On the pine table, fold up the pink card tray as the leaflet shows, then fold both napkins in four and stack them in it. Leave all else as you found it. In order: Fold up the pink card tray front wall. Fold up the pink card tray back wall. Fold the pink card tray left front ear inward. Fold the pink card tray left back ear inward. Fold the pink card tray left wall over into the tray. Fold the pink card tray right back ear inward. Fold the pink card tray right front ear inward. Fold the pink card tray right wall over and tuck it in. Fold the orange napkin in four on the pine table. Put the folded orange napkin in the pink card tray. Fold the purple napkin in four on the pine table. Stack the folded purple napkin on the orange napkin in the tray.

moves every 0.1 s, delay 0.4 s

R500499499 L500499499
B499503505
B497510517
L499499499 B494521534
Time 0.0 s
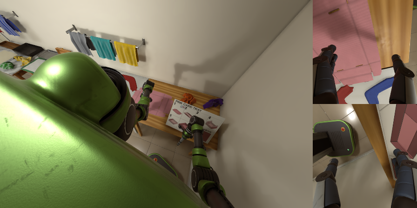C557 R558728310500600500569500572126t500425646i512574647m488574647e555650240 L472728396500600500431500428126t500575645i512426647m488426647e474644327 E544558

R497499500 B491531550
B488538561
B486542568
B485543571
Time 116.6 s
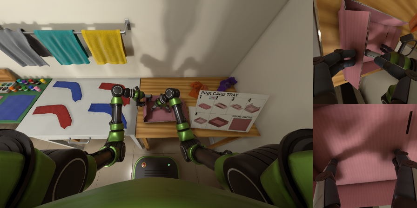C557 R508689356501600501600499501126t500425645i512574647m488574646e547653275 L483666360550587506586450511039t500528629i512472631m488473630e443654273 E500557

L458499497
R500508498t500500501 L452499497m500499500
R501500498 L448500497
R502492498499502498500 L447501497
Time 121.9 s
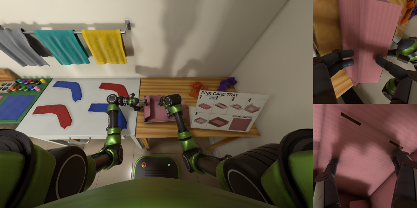C557 R516689358501600500558499418126t500425645i512574646m488574646e550656264 L479676356568573504573431504045t500532629i512470631m488470631e441655269 E500557

Rm500497501 L502509500499499522500t500495498i500503499m500503499
Rt500502501i500498501 L501509500499499522500t500492497i500505498m500505498
Rm500497501 L501511500498499522500t500490497i500506498m500506498
L500511500498500518500i500505499m500505499
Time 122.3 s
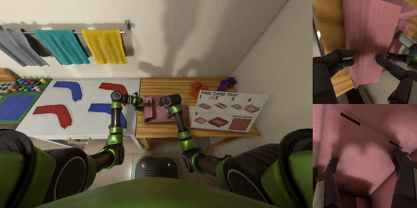C557 R516689358501600500558500418126t500424645i512574646m488574646e550656264 L480679357550586503586449505046t500533630i512470631m488470631e443654270 E500557

Ri500499501 L499510500498500513500t500491499
Rt500503501 L498510500499500507500t500495501i500501500m500501500
Lt500498502i500500501m500499501
Lt500498502
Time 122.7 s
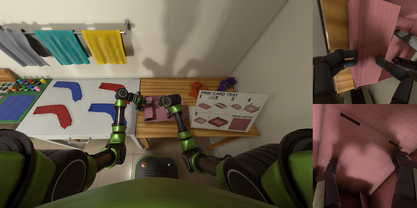C557 R516689358501600500558499418126t500424645i512573647m488574647e549656265 L480679357531595502595469505038t500530626i512474629m488475629e444654272 E500557

Rt500503501
Lt500497502m500501500
Rm500498501 L496507499499500497500t500498502m500499500
Rt500504501i500499500 L495504499499500492500t500500503i500498500m500498500
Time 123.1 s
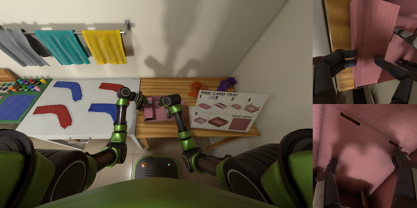C557 R516689358501600500558499418126t500424645i512574647m488574647e549656265 L480679357527596502596473505038t500529626i512475630m488474630e445654272 E500557

L494501499500500487500t500501503i500497501m500497501
L494498499500500486500i500497500
Rt500503502 L494497499501499485500
L494497499501499486500i500498500m500498500
L494499499501500486500m500499500
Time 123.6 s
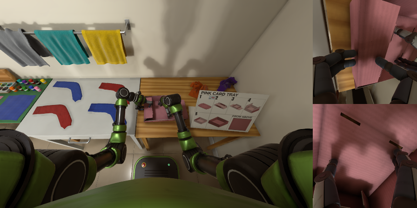C557 R516689358501600500558499418126t500425645i512574646m488574646e549656264 L479679357535594502594465505041t500531629i512473630m488473630e444654271 E500557

Ri500498501 L494500500500500487500
L495500500500500487500t500498501
Rm500496502 L495500500501500486500i500499500m500499500
L495500500501500486500
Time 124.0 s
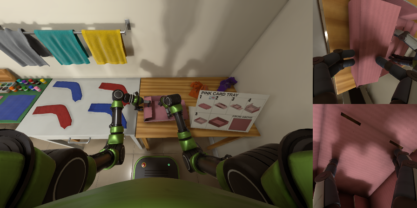C557 R516689358501600500558500418126t500425645i512574646m488575646e550656264 L478678356549587503587451505044t500532630i512471630m488471631e442654269 E500557

L495500500501500487500t500499500
L496500500500500491500t500499499
hold
Ri500497501 L499500499500500498500
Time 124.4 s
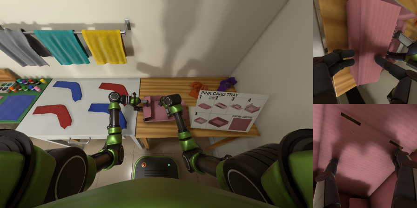C557 R516689358501600500558500418126t500425646i512575646m488575646e550656264 L477678356560580504580440505043t500531630i512470631m488471631e441655269 E500557

hold
hold
L500501500
Lt500501500
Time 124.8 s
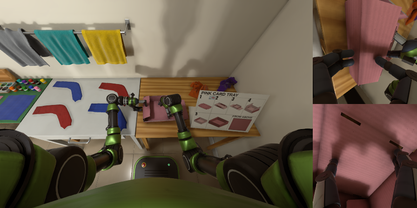C557 R516689358501600500558500418126t500425646i512574646m488574647e550656264 L476677356568573504573432504044t500531630i512470631m488470631e441655269 E500557

Rm500496501 L500502500500500501500t500499500i500501500m500501500
L500503500500500502500
L501505500500500506500
Ri500497502 L502506500499500510500t500495499i500503499m500503499
L503506500499500514500t500493497i500505498m500505498
Rm500496502 L503507500499500517500t500491496i500506498m500507498
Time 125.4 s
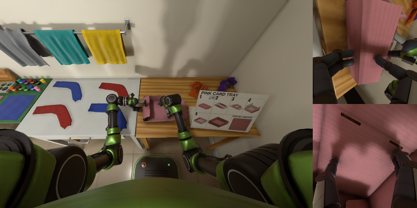C557 R516689358501600500558499418126t500425645i512574646m488574647e550656264 L476677356568573504573432504044t500531629i512470631m488470631e440655269 E500557

L504507500499500520500t500493498m500505499
Ri500497501 L504509500498500521500t500493498i500504499m500504499
L503509500498500523500t500495500i500503500
L502510500498499523500t500494500i500503500m500503500
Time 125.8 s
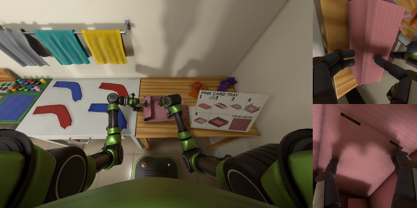C557 R516689358501600500558499418126t500425645i512574647m488574646e550656264 L476679356560580503580440504037t500528628i512474629m488474630e441655269 E500557

L501511500498499523500t500496501
L500511500498500523500t500495500i500503500m500503500
L499510500499500519500t500497501
Rt500504502i500498500 Lt500500503i500500501m500499501
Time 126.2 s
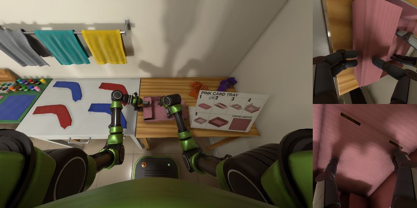C557 R516689358501600500558499418126t500425645i512574647m488574647e550656264 L477681357541591502591459505028t500523626i512478628m488478629e443654271 E500557

Lt500503505i500497502m500497502
Rm500497501
Lt500504506
Rt500505502 Lt500505507
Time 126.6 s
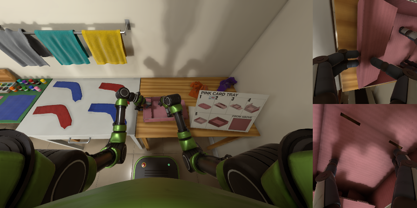C557 R516689358501600500558499418126t500424645i512573647m488573647e549656265 L476681357520598502598480505022t500520624i512481628m488481629e445654273 E500557

Ri500499501 Lt500508508i500498500m500498500
Rm500497501 L499509500499500498500t500509509
L498508500499500493500t500511509i500497500m500497500
L499506500499500489500t500511509i500498500
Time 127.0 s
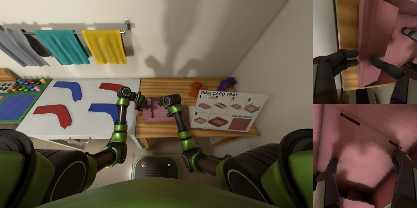C557 R516689358501600500558499418126t500424645i512573646m488573647e549656265 L476681357518598502598482505025t500520625i512478630m488478631e445654273 E500557

Rm500497501 L499505499500500488500t500512507i500498500m500498500
L499503499500499490500
L499502499500500493500t500509502i500501500m500501500
R501509498t500504501 L499500500500500495500t500499498i500503499m500503499
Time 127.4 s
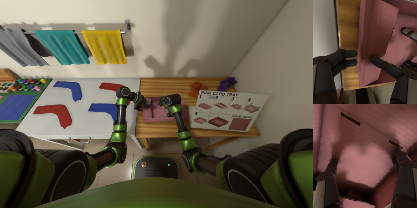C557 R516689358501600500558500418126t500425646i512574647m488574647e550656265 L476681357523597502597477505032t500525630i512476630m488476631e444654272 E500557

L500500500500500496500t500497497
L500499500500500496500t500495497
L499500500500500497500t500495498i500499500m500499500
Ri500497501 Lt500496498i500499500m500499500
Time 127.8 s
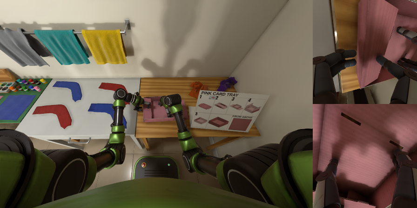C557 R516689358501600500558500418126t500425646i512575646m488574646e550656264 L476681356534594502594466505044t500536635i512475630m488475631e443654270 E500557

Rm500496502 L499501500500500499500t500496498i500500499m500500499
L500501500t500495498
Li500501499m500501499
Rm500495502 Lt500493496i500501500m500501500
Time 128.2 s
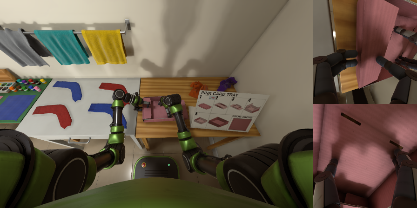C557 R516689358501600500558499418126t500425645i512575646m488574646e550656264 L476681356538592502592462505039t500532632i512477630m488477630e443654270 E500557

Lt500498499i500496502m500496502
Rt500504502i500497501
L501502500500500504500i500496501m500495501
L503503500500499510500
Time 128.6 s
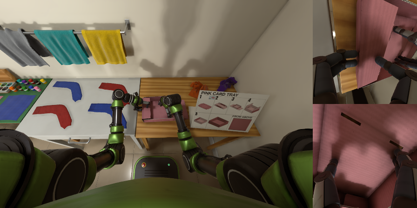C557 R516689358501600500558499418126t500425645i512574646m488575647e550656264 L476681356539592502592461505036t500530630i512477629m488477629e443654270 E500557

Ri500496501 L505504500499500515500t500499501i500499500m500499500
L507506500499500517500
L507507500499500517500t500499500i500501500m500501500
Rt500504502 L506508500499500516500t500497499i500503499m500503499
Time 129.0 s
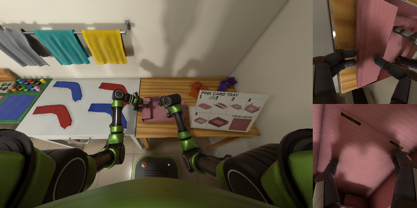C557 R516689358501600500558499418126t500425645i512574646m488574647e550656264 L476681356537593502593463505038t500529629i512474630m488473631e443654270 E500557

Ri500497502 L505509500499500514500t500495498i500505499m500505499
L503508500499500512500
L502509500499500511500t500499501i500501500m500501500
Rm500495501 L500510500499500511500
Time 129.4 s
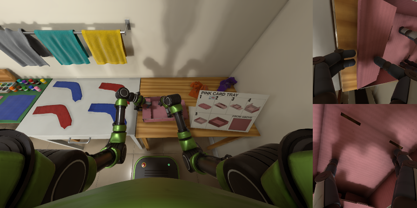C557 R516689358501600500558499418126t500425645i512574646m488574647e550656264 L477682356521598501598479506037t500527629i512473630m488473631e445654272 E500557

L499512500499500511500
L498513499499499511500t500501502
L497515499499499510500
L496515499499499509500
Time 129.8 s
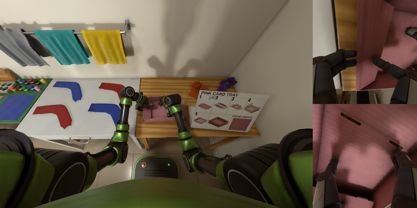C557 R516689358501600500558499418126t500425646i512574647m488574647e550656264 L478683357509600501599491505031t500524626i512476630m488476630e447653274 E500557

L495515499498500508500
Rm500497502 L495515499
hold
hold
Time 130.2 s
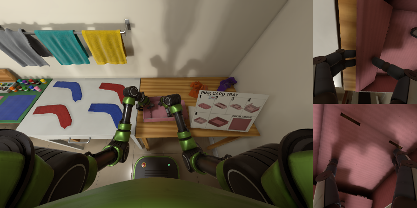C557 R516689358501600500558499418126t500424645i512573647m488573646e549656265 L478684357499600501600501506030t500523625i512475630m488475630e448653274 E500557

Ri500498500
Rt500505502m500497501
hold
Ri500498501m500497501 Lt500499501i500502500m500502500
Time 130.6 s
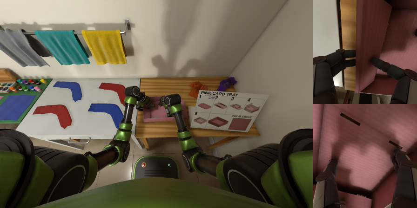C557 R516689358501600500558499418126t500424645i512573647m488573647e549656265 L477685357495600500600505506030t500522624i512476630m488475630e448653275 E500557

hold
Lt500498500
Lt500498500i500501500m500502500
Lt500498500i500501500
